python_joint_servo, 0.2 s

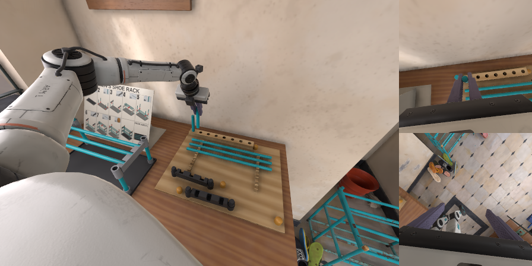R joints 30 107 -17 123 -70 93 -118, 301 -420 266, 0 0 -100, -57 -82 0, 128. L joints 104 59 -115 78 79 -57 47, 625 474 168, 44 17 -88, 37 -93 0, 15. Torso joints 396. Base. Head 40 40. Camera 136 55 575, 59 49 -64, 64 -77 0
right.servo_j([0.520, 1.866, -0.305, 2.153, -1.227, 1.617, -2.064])
right.gripper.move(0.128)
left.servo_j([1.807, 1.026, -2.008, 1.367, 1.381, -1.000, 0.815])
left.gripper.move(0.015)
torso.move(0.396)
base.move(0.000, 0.000, 0.000)
head.move(0.699, 0.696)

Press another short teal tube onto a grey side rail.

right.servo_j([0.519, 1.866, -0.298, 2.151, -1.225, 1.621, -2.063])
left.servo_j([1.939, 1.147, -2.046, 1.536, 1.356, -1.098, 0.871])
left.gripper.move(0.000)
torso.move(0.395)
head.move(0.696, 0.696)
